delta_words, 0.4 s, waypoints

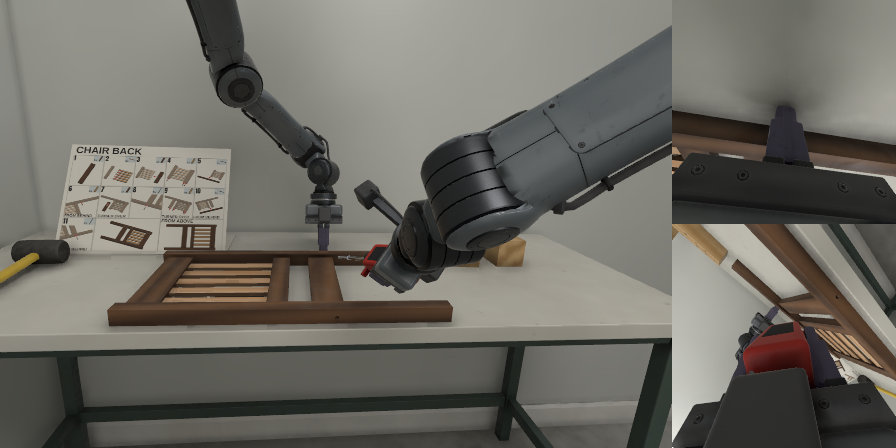R 88 202 565, -11 48 87, -56 70 -45, 46. L -22 331 989, 3 97 -25, 99 0 10, 0. Base. Camera 349, 1 25 97, 100 -4 0

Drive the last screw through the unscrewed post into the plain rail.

R left 28 down 74 near 90 tipaway 6 cw 13 tipleft 22 close 10 L right 0 B500500500
